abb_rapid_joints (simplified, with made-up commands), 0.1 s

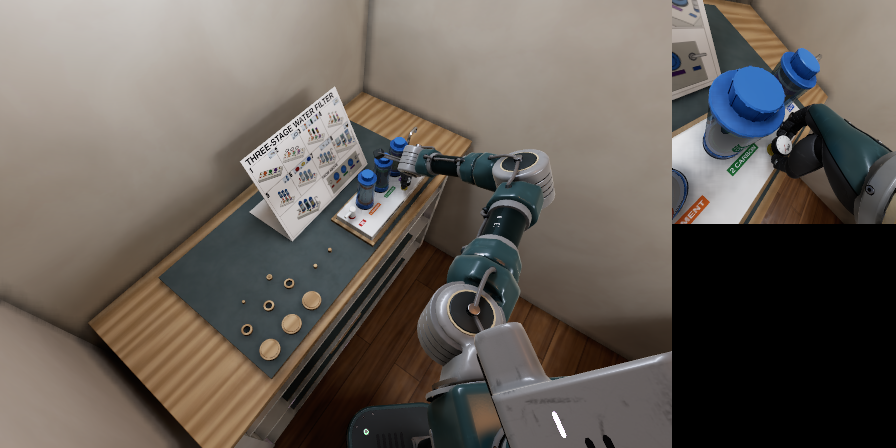R joints 92 130 -125 76 52 -46 89, -39 -777 81, 1 0 -100, -43 -90 0, 27, tips 15 26 124, 24 68 125, 7 68 125, -11 43 56, -22 42 51. Torso joints 767. Base. Camera 240 -22 954, -4 -56 -82, -100 7 0
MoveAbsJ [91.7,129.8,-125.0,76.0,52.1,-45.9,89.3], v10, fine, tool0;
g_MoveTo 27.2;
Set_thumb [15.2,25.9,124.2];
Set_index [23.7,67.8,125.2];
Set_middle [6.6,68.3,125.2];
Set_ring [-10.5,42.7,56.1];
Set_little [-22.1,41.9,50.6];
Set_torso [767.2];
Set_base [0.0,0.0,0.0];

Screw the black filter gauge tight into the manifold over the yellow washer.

MoveAbsJ [92.7,129.4,-126.3,75.1,51.8,-45.3,89.7], v60, fine, tool0;
g_MoveTo 12.6;
Set_thumb [16.1,42.4,120.0];
Set_index [22.5,59.9,123.3];
Set_middle [6.3,59.3,122.3];
Set_ring [-10.8,42.9,56.1];
Set_little [-21.7,41.9,50.4];
Set_base [0.0,-0.1,0.0];
